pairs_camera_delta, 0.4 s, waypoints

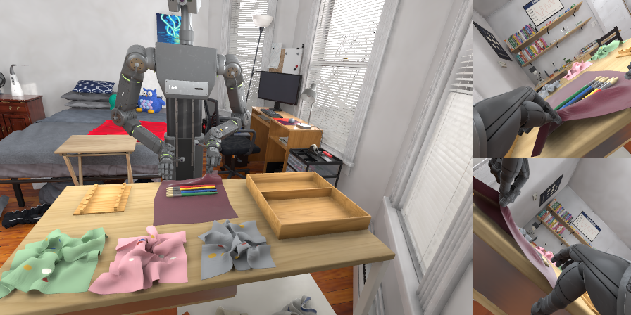R -294 98 1033, 12 93 -36, 24 -38 -90, 73, tips 13 -3 104, 18 82 106, 4 82 105, -11 82 102, -24 82 89. L -124 62 1038, -13 99 -11, -26 7 96, 0, tips 9 -50 101, 18 -39 104, 5 -63 104, -9 -36 47, -18 -35 43. Base. Camera 499, 8 -93 -37

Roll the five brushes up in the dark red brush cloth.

R: position x=-3 y=+16 z=+7 rotation rx=-0.9 ry=+0.4 rz=+0.4 grip=-1 thumb thumb_x=+0 thumb_y=+0 thumb_z=+0 index index_x=+0 index_y=-1 index_z=+0 middle middle_x=+0 middle_y=+0 middle_z=+0 ring ring_x=+0 ring_y=+0 ring_z=+0 little little_x=+0 little_y=+1 little_z=+0 | L: position x=+0 y=+0 z=+0 thumb thumb_x=+6 thumb_y=-9 thumb_z=-4 index index_x=-2 index_y=+9 index_z=-4 middle middle_x=+0 middle_y=+0 middle_z=+0 ring ring_x=+0 ring_y=+0 ring_z=+0 little little_x=+1 little_y=+1 little_z=+1 | base forward=+0 left=+0 turn_left=+0.0
